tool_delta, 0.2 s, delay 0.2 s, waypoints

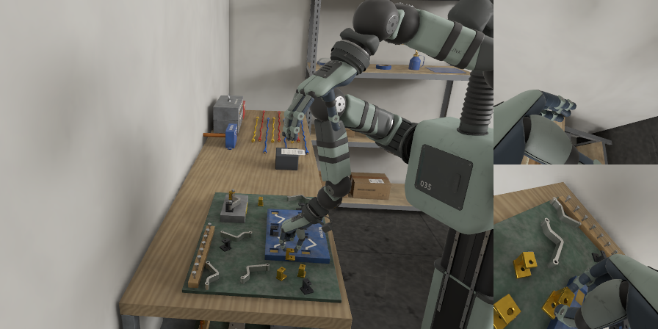R 141 681 1012, -3 100 -3, -99 -2 17, 10, tips 13 24 104, 14 55 105, 6 37 54, -8 34 49. L 116 198 656, 0 100 0, 90 0 43, 81, tips 13 10 103, 18 -89 104, 3 -89 105, -11 -90 102. Base. Camera 1613, 1 38 93, 100 -2 0

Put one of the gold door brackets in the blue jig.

R471550497492515492490t501510497i500491498m500501498r500501498 L503499500500500500500 B500500500
